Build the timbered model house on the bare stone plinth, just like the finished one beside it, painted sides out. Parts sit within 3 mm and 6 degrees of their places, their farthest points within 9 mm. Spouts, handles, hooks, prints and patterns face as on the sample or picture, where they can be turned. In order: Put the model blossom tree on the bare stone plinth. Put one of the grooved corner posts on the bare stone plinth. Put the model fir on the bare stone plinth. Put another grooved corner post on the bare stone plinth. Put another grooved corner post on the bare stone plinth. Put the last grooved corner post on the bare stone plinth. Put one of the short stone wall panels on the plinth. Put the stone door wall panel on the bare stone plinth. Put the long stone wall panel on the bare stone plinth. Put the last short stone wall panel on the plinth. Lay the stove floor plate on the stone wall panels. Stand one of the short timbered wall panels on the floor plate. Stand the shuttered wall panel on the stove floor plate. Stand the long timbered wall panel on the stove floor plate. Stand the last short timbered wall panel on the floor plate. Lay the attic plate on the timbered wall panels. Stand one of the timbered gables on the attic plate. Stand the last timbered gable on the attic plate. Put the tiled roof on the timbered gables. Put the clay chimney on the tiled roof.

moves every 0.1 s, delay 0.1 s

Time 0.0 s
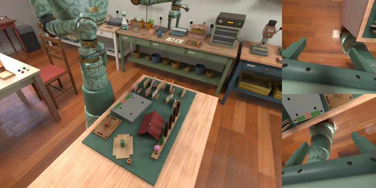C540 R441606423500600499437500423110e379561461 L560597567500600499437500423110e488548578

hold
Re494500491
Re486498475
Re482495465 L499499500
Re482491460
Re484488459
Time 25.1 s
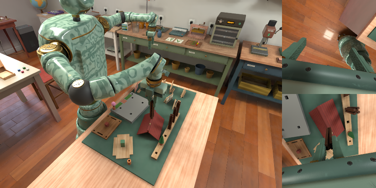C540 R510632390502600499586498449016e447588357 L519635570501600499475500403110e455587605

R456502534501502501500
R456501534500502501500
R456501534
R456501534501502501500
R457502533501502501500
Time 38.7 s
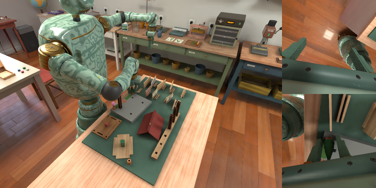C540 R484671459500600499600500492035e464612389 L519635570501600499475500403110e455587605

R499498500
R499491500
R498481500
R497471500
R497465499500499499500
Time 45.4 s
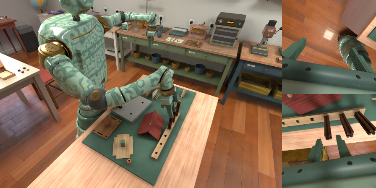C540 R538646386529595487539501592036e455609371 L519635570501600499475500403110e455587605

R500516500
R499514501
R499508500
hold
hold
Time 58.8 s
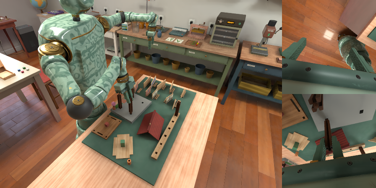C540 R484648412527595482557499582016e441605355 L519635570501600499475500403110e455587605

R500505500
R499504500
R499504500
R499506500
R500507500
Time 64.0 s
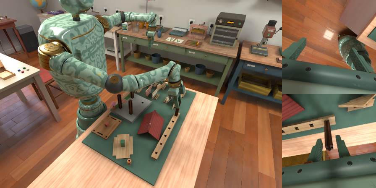C540 R552653410528595485547500589019e468606395 L519635570501600499475500403110e455587605

hold
R499498500
R500491500
R498483500
R488480505500501500500
R477481512500502500500
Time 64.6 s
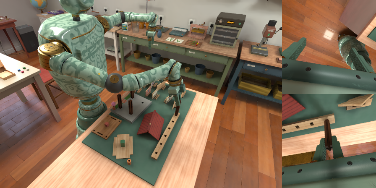C540 R552650410528595485547500589016e468605394 L519635570501600499475500403110e455587605

R464487519500503500500
R454493523500503501500e488508478
R451497525500503501500
R450498526500503501500
R450499526500504502500
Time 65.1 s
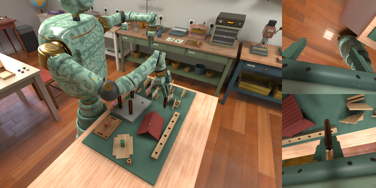C540 R535643419529594484550500586016e463608383 L519635570501600499475500403110e455586605

R450499526501504502500
R453500524501503501500
R459502521500503501500
R469507515
R481509510
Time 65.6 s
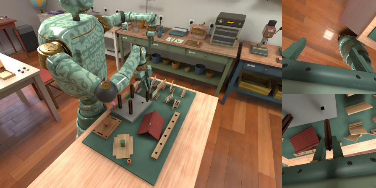C540 R509643433528594483555499583016e461604379 L519635570501600499475500403110e455586605

R490507505501501501500
hold
hold
hold
R500501500
R499503500
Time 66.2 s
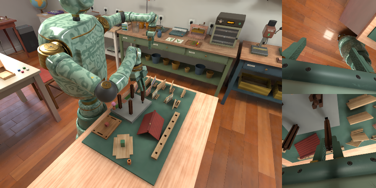C540 R502646436527595483557499582016e461605379 L519635570501600499475500403110e455586605

R499504500
R499505500
R499505500
R499505500
R500505500e499507502
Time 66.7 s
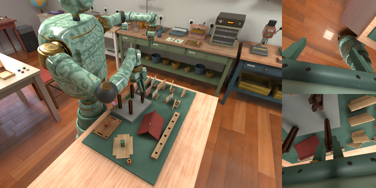C540 R501648436527595482557499582016e461606379 L519635570501600499475500403110e455586605

R500505500e499507502
R499506500e498507501
R499506500
R499507500
R500507500
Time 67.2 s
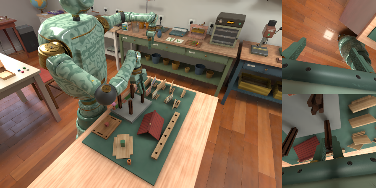C540 R501651436527595482557499582016e460609379 L519635570501600499475500403110e455587605

R500506500
hold
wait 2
R499502500
R499500500500500501520
hold
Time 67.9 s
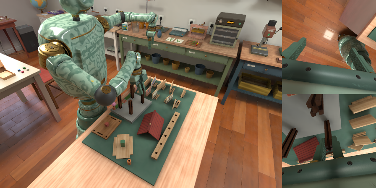C540 R501652436527595482557499582016e460610379 L519635570501600499475500403110e455587605

hold
hold
R500497500
R500489500
R500480501500502500500
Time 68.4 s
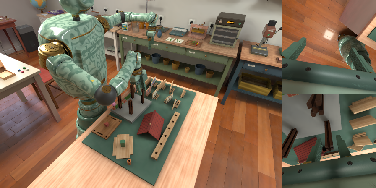C540 R501652436526595482557500582036e460610379 L519635570501600499475500403110e455587605

R501475505501509501500
R503476510503517503500
R504485514504525504500
R505496517505531504488e513483521
R505502519506533504500e510491521
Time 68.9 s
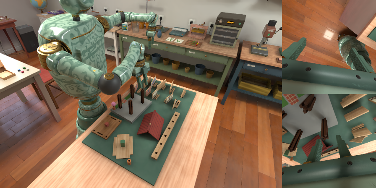C540 R503641440518596480575499566036e466596384 L519635570501600499475500403110e455587605

R505505519506533503500e508495519
R505510519507532502500
R506515520507532501500
R507518520507532500500
R507521521507532499500
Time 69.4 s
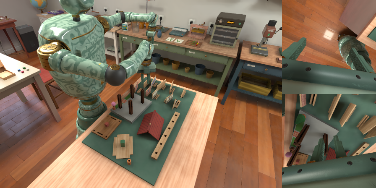C540 R506646451502599487600499509024e470594394 L519635570501600499475500403110e455587605

R507524520507532498500
R507524518506529497500
R504523513505520497500
R502519507503512498500
R501511503501506499500
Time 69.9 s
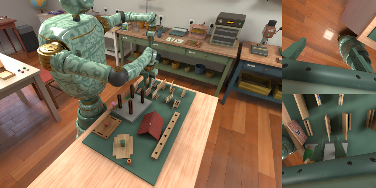C540 R509657460500600498591499459024e471601400 L519635570501600499475500403110e455587605

R500504501
hold
hold
hold
hold
R499506500
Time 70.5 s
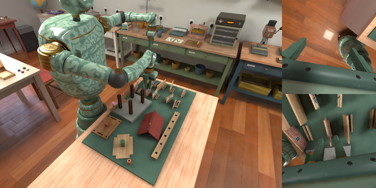C540 R510662462501600499587499452024e470603401 L519635570501600499475500403110e455587605

R499513499
R499515499
R499514500
R500508500
R500503500501500500476
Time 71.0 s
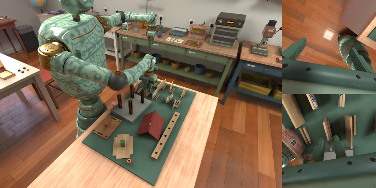C540 R510668461501600499587499452024e469607402 L519635570501600499475500403110e455587605

hold
R499499500
hold
R500498500
R500492500
R499483500e501493498
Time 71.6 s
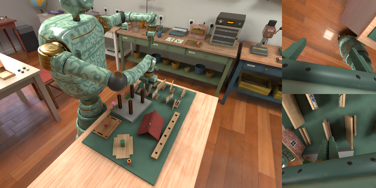C540 R510668461501600500588499452003e469607401 L519635570501600499475500403110e455587605

R499473500
R499466498499501500500
R494460491499509500500
R486457484500518500500
R480462478500525501500
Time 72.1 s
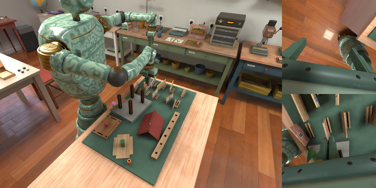C540 R509653460502600499585498447003e471598398 L519635570501600499475500403110e455587605

R476467473500530501500
R475471472500532501500
R475473472500532502500
R475476472500532502500
R474480471500533501500e479476469
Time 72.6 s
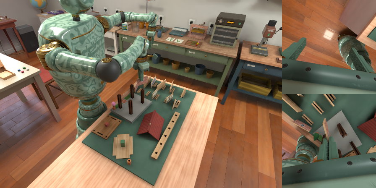C540 R497635446501600500545499411003e465579381 L519635570501600499475500403110e455587605

R474486472500532501500
R475492472500532501500
R475497472500532501500
R475501472500532500500
R476504473500531500500
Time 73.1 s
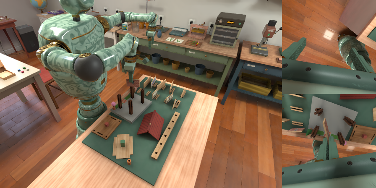C540 R483628431501600500486501401003e453568365 L519635570501600499475500403110e455587605

R478507475500528501500
R484510482500521501500
R490511490500513500500
R495507496
R499502499500502500500
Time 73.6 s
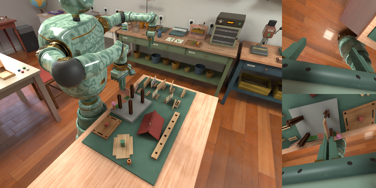C540 R473633420501600501444501417003e441567355 L519635570501600499475500403110e455587605

hold
hold
R499500500
R499502500
R499504500499499500500
R499505500
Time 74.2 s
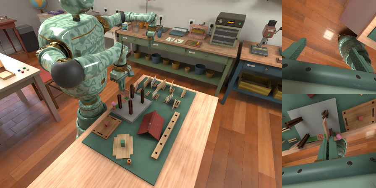C540 R473634419501600501443501418003e441568354 L519635570501600499475500403110e455587605

R499505500e501508499
R500505500e501506499
R500505500e501503500
R500504500e501504500
R499504500
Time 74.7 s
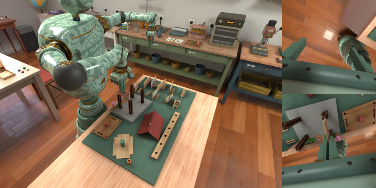C540 R473636419501600500443501418003e442570355 L519635570501600499475500403110e455586605

R499505500
R499504500
R499503500
hold
hold
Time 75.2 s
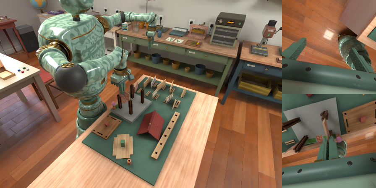C540 R473639419501600500443501418003e443572354 L519635570501600499475500403110e455587605

R500499500
R500500500 L499500499500501500500
R500507500 L499502491500506500500
R499515500 L498504482500512500460
R499522500 L497507471500520500460
R499525500 L496510462500526500460
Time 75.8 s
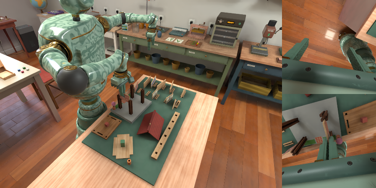C540 R473644419501600500443500418003e443574355 L518636565501600500462500407083e457589605

R500526500 L495512456500530500460
R500526500500501500500 L495512453500531501465
R499525500 L495512453500531501500
R499523499 L495513453500532500500
R499517500 L494512454500532500500
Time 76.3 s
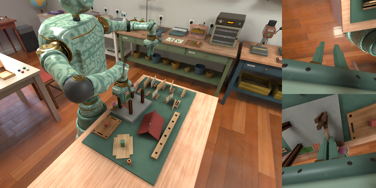C540 R473658419501600500443500418003e445583355 L516643540500600500417500444024e469602596

R499512500 L494512454499531500500
R499509500 L495512454499531500500e521525467
R499507500 L495513454500532500500e520525463
L495513453500532500500
R499501500500500500521 L495512454500531500500e518515464
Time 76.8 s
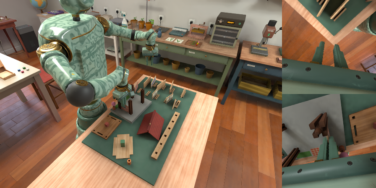C540 R473664419501600500443501418003e445588356 L514650514500600500400500502024e482615579

L495513456499529500500e514515464
R499498500 L495515460499527500500e509515467
R500489500 L496515472500519499500e505510477
R500478500 L497513484500511499500
R500465500 L499507494499505500500
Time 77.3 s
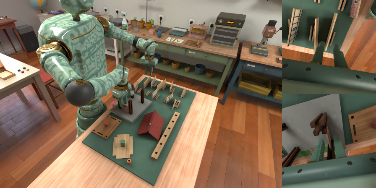C540 R473661419501600500443501418024e445587355 L511658494500600501412500547024e489622560

R500454498500499500500 L500502499
R498452488500495501500 L499500500
R496455476500492501500
R494463464500488501500
R492469456500485501500
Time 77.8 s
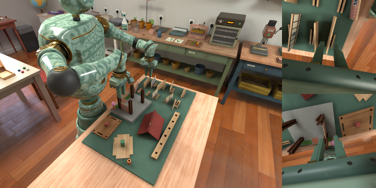C540 R472637412501600500450501413024e438573351 L511659493500600500413500549024e488624559

R492473453500484501500
R492474452500484500500
R492475452500484500500
R492475451500484501500
R493476453499484501500
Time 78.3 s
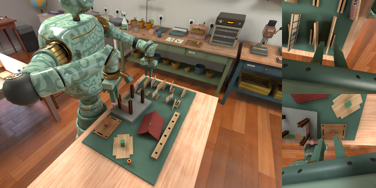C540 R468623386501600501478501402024e413572340 L511659493500600500413500549024e488624559

R493478456499485501500
R494483465499489501500
R496488476499492500500
R498494488
hold
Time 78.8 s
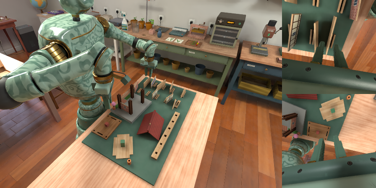C540 R465613368501600501499501400024e400574338 L511659493500600500413500549024e488624559

hold
hold
L500506500
L499512501
L498516501
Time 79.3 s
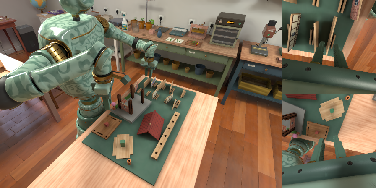C540 R465613367500600500499500400024e400574338 L511661493500600500413500549024e488625559

L499517501
L499515500
L499512500
L500507500
hold
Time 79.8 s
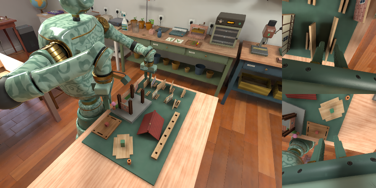C540 R465613367500600500499500400024e400574338 L511669493500600500413500549024e484631558

hold
L499499501500500499476
hold
hold
hold
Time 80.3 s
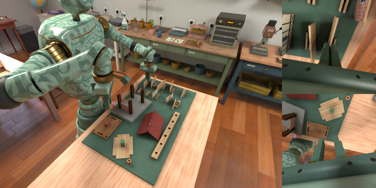C540 R465613367500600500499500400024e400574338 L511669493501600500413501549003e483631559

L500498500
L500492499
L499483499
L497474495
L493467489e518476493
L488462480500501501500e522472486
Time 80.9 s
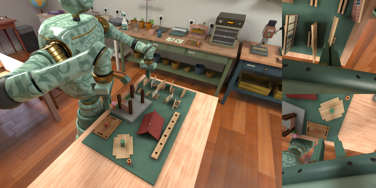C540 R465613367500600500499500400024e400574338 L511664493501600500413501549003e487626559

L483460473500502501500e524468479
L480461468e523466473
L479463466500502500500e520466469
L478466465e518463467
L477469463499502501500e514462465
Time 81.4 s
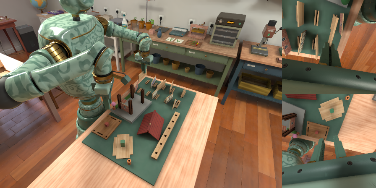C540 R465613367500600500499500400024e400574338 L501641477501600501414500552003e499609546

L475474460499502501500e509469459
L473480458499502500500e503478453
L472488456500503500500e499488452
L472496455
L473502458499502500500
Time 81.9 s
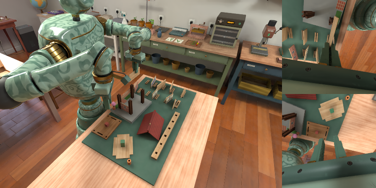C540 R465613367500600500499500400024e400574338 L488629455501600501416500555003e503594523

L477506463498502500500
L483510474e489513473
L490512485499501500500
L496508493
L499503498
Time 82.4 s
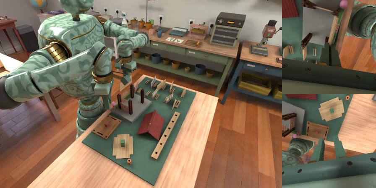C540 R465613367500600500499500400024e400574338 L477633438501600501418500557003e498596505

hold
hold
hold
L499502501
L499504501
L499504501
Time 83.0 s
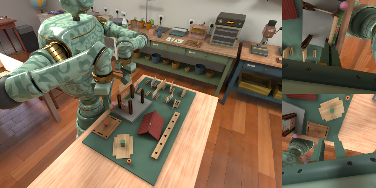C540 R465613367500600500499500400024e400574338 L477634438501600500418500557003e498597505

L499504502
L499505502
L500505501
L500504500
L500504500
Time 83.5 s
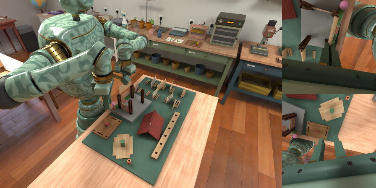C540 R465613367500600500499500400024e400574338 L476637438501600500418500557003e498600505

L499505501
L500504501500500499500
L500502500
hold
hold
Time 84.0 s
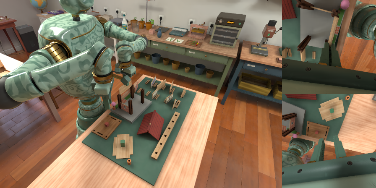C540 R465613367500600500499500400024e400574338 L476639438501600500418501558003e497601505

hold
L500508501
L500516501
L499522500
L499525500e493524501
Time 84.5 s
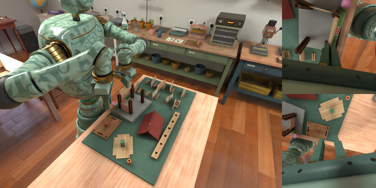C540 R465613367500600500499500400024e400574338 L476644438501600500418501558003e497604506

L499526500e492526502
L500525501500500500500e491523503
L500525501e491522503
L499524501e491520503
L499518500e493515502
